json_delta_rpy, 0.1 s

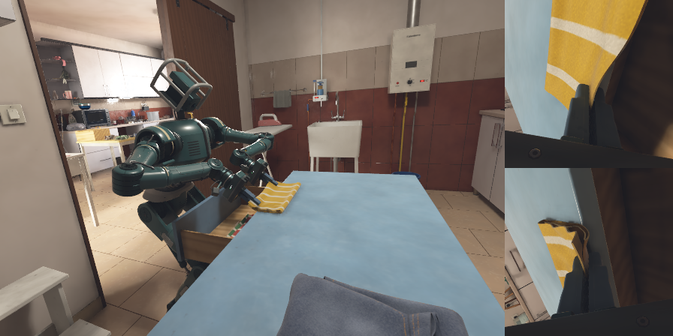R 494 -218 815, 80 1 -61, -61 0 -80, 3. L 490 -2 814, 82 1 -57, -57 1 -82, 3. Base. Camera 848 -990 1172, -41 88 -25, 91 40 -8

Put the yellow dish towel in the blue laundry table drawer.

{"right": {"position": {"x": -0.5, "y": 0.1, "z": 2.2}, "rotation": {"roll": -0.1, "pitch": 0.6, "yaw": 0.0}, "grip": 0.00}, "left": {"position": {"x": 0.6, "y": 0.1, "z": 3.0}, "grip": 0.00}}
